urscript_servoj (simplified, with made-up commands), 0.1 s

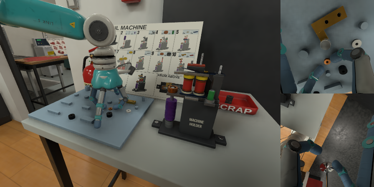R joints 112 71 -91 112 -64 85 -10, 403 -240 244, 0 -1 -100, -34 -94 1, 30, tips 0 -21 111, 94 0 111, 0 22 111, -93 0 111. L joints 71 59 -78 105 -96 77 -12, 441 247 13, -1 -1 -100, 30 -95 1, 20, tips 0 16 111, 96 0 108, 0 -17 111, -96 0 108. Torso joints 468. Base. Head 22 24. Camera 162 35 216, 85 34 -41, 37 -93 0
right: servoj([1.9485, 1.2410, -1.5836, 1.9602, -1.1190, 1.4899, -0.1702])
right: rq_move(195)
right: set_thumb([0.000, -0.021, 0.111])
right: set_index([0.094, 0.000, 0.111])
right: set_middle([0.000, 0.022, 0.111])
right: set_ring([-0.093, 0.000, 0.111])
left: servoj([1.2324, 1.0324, -1.3632, 1.8408, -1.6772, 1.3375, -0.2034])
left: rq_move(215)
left: set_thumb([0.000, 0.016, 0.111])
left: set_index([0.096, 0.000, 0.108])
left: set_middle([0.000, -0.017, 0.111])
left: set_ring([-0.096, 0.000, 0.108])
set_torso([0.468])
set_base([0.000, 0.000, 0.0000])
set_head([0.3842, 0.4203])

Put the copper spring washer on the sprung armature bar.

right: set_thumb([0.000, -0.022, 0.111])
right: set_index([0.097, 0.000, 0.108])
right: set_ring([-0.097, 0.000, 0.108])
left: servoj([1.2247, 1.0262, -1.3669, 1.8360, -1.6868, 1.3301, -0.2025])
left: set_thumb([0.000, 0.016, 0.112])
left: set_index([0.095, 0.000, 0.109])
left: set_ring([-0.097, 0.000, 0.108])
set_base([0.000, 0.000, 0.0005])
